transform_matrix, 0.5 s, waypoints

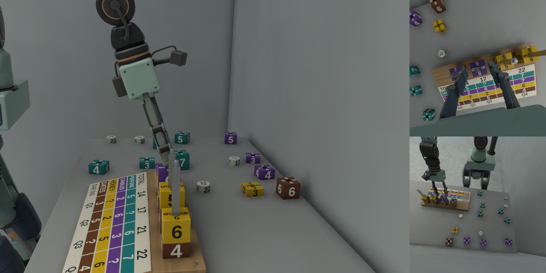R 422 -285 966, 31 -2 -95, -10 -100 -1, 58. Base. Camera 308 -993 1197, 25 93 -27, 97 -25 4
matrix: 0.944 -0.095 0.314 0.422 -0.092 -0.995 -0.025 -0.285 0.315 -0.005 -0.949 0.966; gripper: 0.058
base: 0.000 0.000 0.000

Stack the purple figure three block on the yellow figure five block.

matrix: 0.945 -0.135 0.297 0.471 -0.131 -0.991 -0.034 -0.235 0.299 -0.006 -0.954 1.022
